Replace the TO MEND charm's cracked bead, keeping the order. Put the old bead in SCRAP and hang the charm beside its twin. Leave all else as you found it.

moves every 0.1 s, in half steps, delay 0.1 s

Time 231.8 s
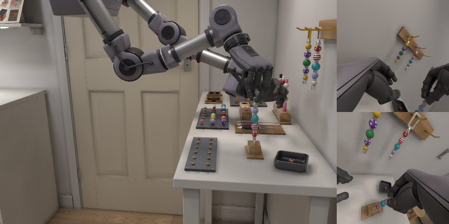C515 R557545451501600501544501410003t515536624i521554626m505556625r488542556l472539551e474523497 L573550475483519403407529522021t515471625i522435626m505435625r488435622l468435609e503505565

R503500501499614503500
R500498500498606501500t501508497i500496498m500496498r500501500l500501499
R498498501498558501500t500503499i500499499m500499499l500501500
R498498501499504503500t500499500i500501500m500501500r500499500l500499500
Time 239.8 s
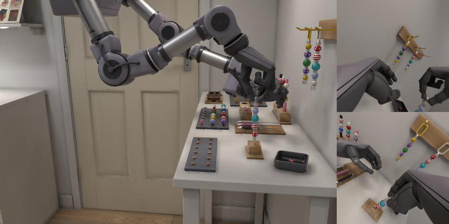C515 R556545451500600501598500480003t515536624i521555625m505554625r488542556l472539552e463528482 L573550475483519403407529522021t515471625i522435626m505435625r488435622l468435609e503505565

R503500501498614501500
R503500501498616501500
R503500501496614502500
R503500501496614502500
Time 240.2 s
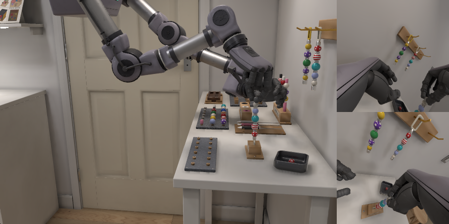C515 R557545451500600502551501414003t515536624i521555625m505554625r488543556l472540551e473524496 L573550475483519403407529522021t515471625i522435626m505435625r488435622l468435609e503505565

R503498501498614501500
R503498501498614501500m500496498
R500498500499580503500t501505499i500497499m500498499
R499498498499528503500t500499500i500501500m500500501
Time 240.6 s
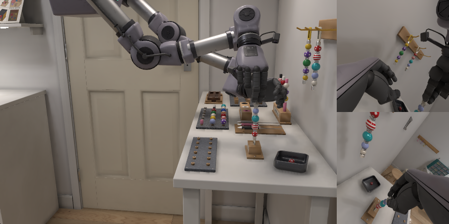C515 R557545451501600500474500404004t515536624i521555625m505554625r488543556l472540551e487513495 L573550475483519403407529522021t515471625i522435626m505435625r488435622l468435609e503506565

R498500501501470502500m500501500
R499500503500422500500
R499502503500398500500t500500499i500501500m500501499
R498500501500390500500t500499500i500501500m500502500
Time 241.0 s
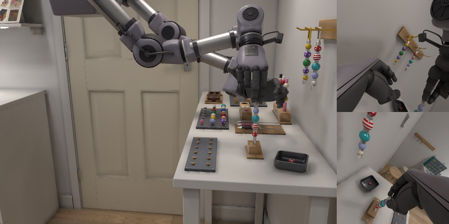C515 R557545451500600501505501400007t515534624i521557626m505555625r488543556l472540551e478520497 L573549475483519403407529522021t515471625i522435626m505435625r488435622l468435609e503505565

R497500499500390500500t500496500i500504500m500505500
R497500499499388498500t500496500m500504500
R498500501499392498500i500504500m500504500r500499503l500499502
R500498500500392500500t500500501r500499505l500498505
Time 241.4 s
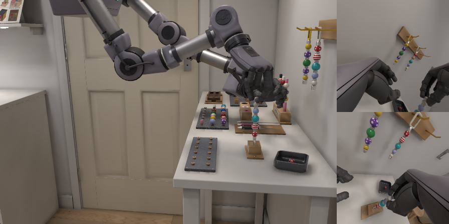C515 R557545451500600500576500435014t515531624i522561626m505560625r488543556l472540551e466527490 L573550475483519403407529522021t515471625i522435626m505435625r488435622l468435609e503505565

R499498498502390499500r500499505l501498505
R499500498502388499500t500501500m500501500r500499506l500499505
R497500499503390501500r500499505l500500504
R500498500503390501500r500499504
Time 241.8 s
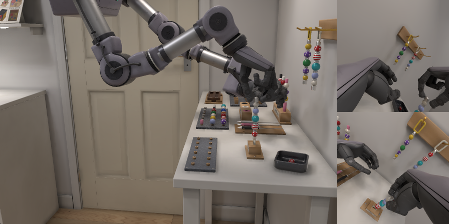C515 R556545451500600499599500511016t515531624i522562626m505562625r489541563l473538557e463526469 L573550475483519403407529522021t515471625i522435626m505435625r488435622l468435609e503505565

R501498497503390501500
R501500497503388501500i500498499
R499498498503390501500t500503500i500495499m500497500r500500501
R499498498503390501500t500504501i499495500m500496501
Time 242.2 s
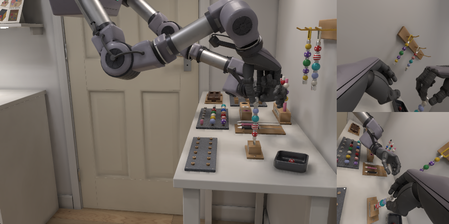C515 R556545451500600499560501580015t515531624i522561625m505562625r489540566l473538559e474515457 L573550475483519403407529522021t515471625i522435626m505435625r488435622l468435609e503506565

R500498500501418502500t500504500m500496500
R501498502501462502500t500505500i500496500m500495500
R498500501501490502500t500506500i499494500m500495500
Rt500501500i500499500m500495500
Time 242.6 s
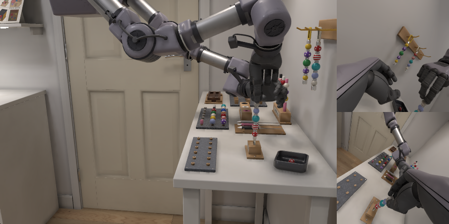C515 R557545451501600500518500598006t515535625i521557626m505557625r489540566l473538559e483508458 L573549475483519403407529522021t515471625i522435626m505435625r488435622l468435609e503505565

Rt501504498i500498499m500499499
Rt501509497i500497498m500498498r500500498l500500499
Rt501511496i500496498m500498498r500500497l500500497
Rt501509497r500500497
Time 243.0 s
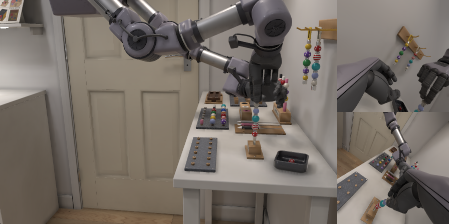C515 R556545451500600500518500598005t515536624i521556625m505556625r489540565l473538559e483508458 L573550475483519403407529522021t515471625i522435626m505435625r488435622l468435609e503505565

R500500500500510500500i500495498m500496498r500500497l500500498
R500500500500550500500m500495498r500500497l500500498
R498500501500590500500r500500497l500500498
R497500504500608500500t501509498r500500497l500500498
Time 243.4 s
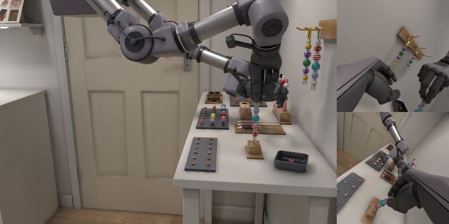C515 R556545450500600499541501591004t515537624i521555625m505556625r489540561l473538555e475515457 L574549475483519403407530522021t515471625i522435626m505435625r488435622l468435609e503505565

R499500503500612500500t501511497i500494499m500495498r500501497l500501498
R502500504502612499500t501512496r500501497l500501498
R502500504501612497500i500494498l500501498
R501500502499614498500r500501498l500501498
